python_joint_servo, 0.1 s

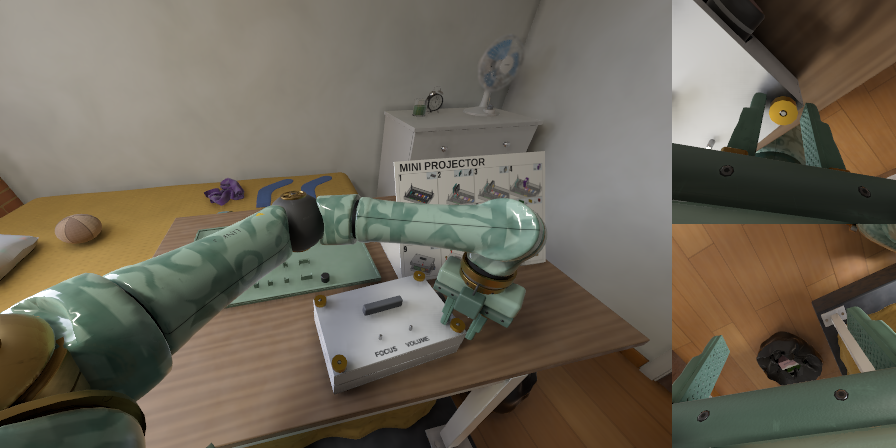R joints 65 85 -35 115 146 -136 47, 402 -442 980, 0 0 -100, -56 83 0, 110. L joints 93 13 -81 87 120 -119 -72, 519 20 883, 0 0 -100, -9 -100 0, 33. Torso joints 233. Base. Head 36 35. Camera 184 51 1284, 66 47 -58, 58 -81 0
right.servo_j([1.135, 1.484, -0.615, 2.009, 2.551, -2.381, 0.816])
right.gripper.move(0.110)
left.servo_j([1.623, 0.231, -1.409, 1.524, 2.102, -2.078, -1.258])
left.gripper.move(0.033)
torso.move(0.233)
base.move(0.000, 0.000, 0.000)
head.move(0.620, 0.617)

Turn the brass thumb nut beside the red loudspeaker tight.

left.servo_j([1.695, 0.239, -1.503, 1.523, 2.119, -1.970, -0.768])
